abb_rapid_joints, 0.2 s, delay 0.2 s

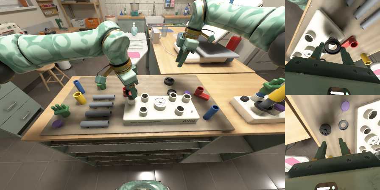R joints 118 24 -106 51 -100 109 -95, 635 -213 183, 2 14 -99, -100 7 -1, 40. L joints 109 25 -90 104 -115 100 -12, 471 39 137, 10 -15 -98, 87 50 1, 55. Torso joints 293. Base. Camera 164 -2 429, 69 -2 -72, -3 -100 0
T_ROB_R: MoveAbsJ [117.8,23.8,-106.2,51.3,-99.7,109.0,-95.2], vmax, fine, tool0;
T_ROB_R: g_MoveTo 40.4;
T_ROB_L: MoveAbsJ [109.4,24.8,-89.5,103.7,-114.6,99.9,-11.5], vmax, fine, tool0;
T_ROB_L: g_MoveTo 54.9;
Set_torso [293.0];
Set_base [0.0,0.0,0.0];

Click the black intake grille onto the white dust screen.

T_ROB_R: MoveAbsJ [106.4,15.0,-103.9,33.2,-98.4,100.5,-90.8], vmax, fine, tool0;
T_ROB_L: MoveAbsJ [109.2,25.4,-89.7,104.4,-114.6,99.8,-11.3], vmax, fine, tool0;
T_ROB_L: g_MoveTo 50.0;
Set_base [-0.1,0.1,0.0];
